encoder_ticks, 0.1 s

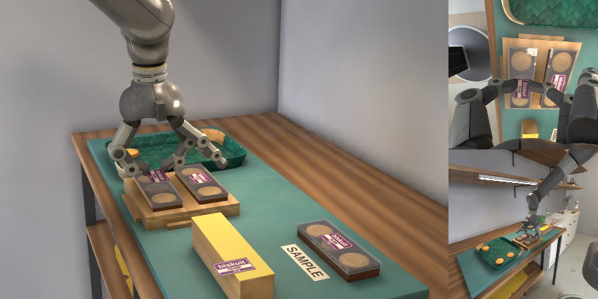R joints 1 12 7 119 -11 53 -8, 512 62 83, 4 7 -100, 100 -4 4, 20, tips 0 -24 158, 30 117 164, 0 19 160, -30 120 161. Torso joints 682. Base. Camera 225 -897 467, 38 86 -33, 91 -40 0
2062,2190,2132,3404,1925,2654,1956,20,0,-24,158,30,117,164,0,19,160,-30,120,161,682,0,0,2048

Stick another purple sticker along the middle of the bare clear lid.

2061,2191,2133,3406,1928,2647,1962,18,0,-23,157,30,122,159,0,17,160,-30,119,161,682,0,0,2048
